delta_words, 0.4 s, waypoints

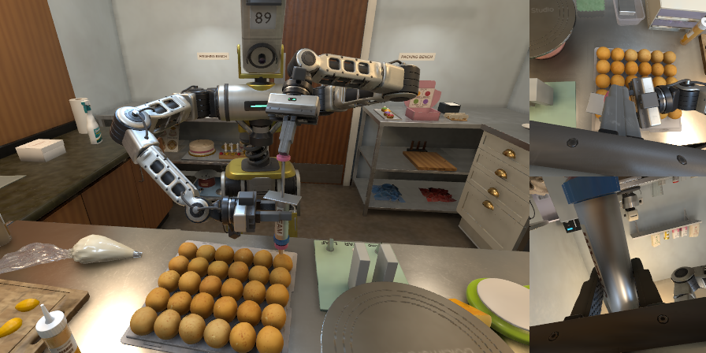R 51 366 565, 100 0 -2, 2 0 100, 33. L 42 207 565, -23 76 -61, -94 0 35, 0. Base. Camera 560, 0 44 90, 100 0 0

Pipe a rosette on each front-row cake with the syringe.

R right 5 up 5 near 2 tipaway 0 close 33 L right 5 down 5 near 1 tipaway 0 open 1 B500500500
